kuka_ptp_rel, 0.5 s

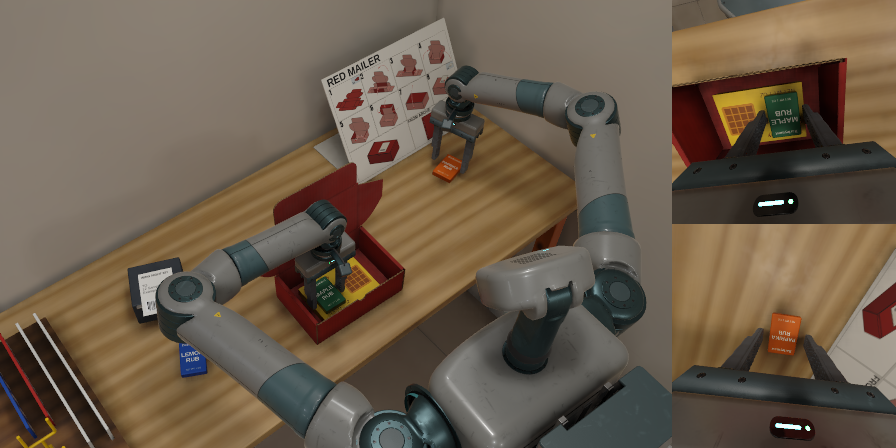R joints 102 46 -121 67 -73 73 -93, 708 -467 39, 0 0 -100, 94 33 0, 76. L joints 92 22 -99 108 89 -82 88, 541 42 39, 0 0 -100, -4 100 0, 68. Torso joints 625. Base. Camera -232 549 1413, 52 -36 -77, -57 -82 0

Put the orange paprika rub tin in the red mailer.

R: PTP_REL {A1 -1.56, A2 -0.10, A3 0.17, A4 -0.35, A5 -0.39, A6 -1.30, A7 -0.06}
R: GRIP(65.5)
L: PTP_REL {A1 4.27, A2 0.42, A3 3.42, A4 0.79, A5 5.23, A6 -3.59, A7 0.00}
